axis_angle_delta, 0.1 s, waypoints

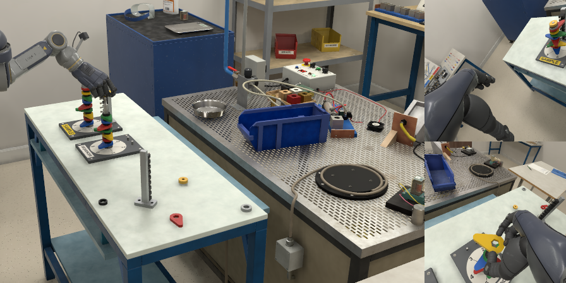R 546 -433 199, 34 -22 -91, -56 -83 0, 19, tips 17 23 107, 17 69 108, 6 45 66, -10 41 59, -22 41 53. L 492 -50 342, 0 0 -100, -100 0 0, 96, tips 15 12 123, 21 -106 124, 4 -106 125, -13 -107 122, -28 -104 102. Base. Camera -1335 -691 886, 91 -5 -41, -5 -100 2

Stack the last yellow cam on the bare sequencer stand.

right position: -0.1 -0.1 -2.5; gripper: 1.5; thumb: 0.0 0.2 -0.1; index: 0.0 -0.4 -0.1; middle: 0.0 0.0 0.0; ring: 0.0 0.0 0.0; little: 0.0 0.0 0.0
left position: 0.0 0.0 0.0; rotation: -0.36 -0.93 -0.05 0.1
base: 0.0 0.0 0.0
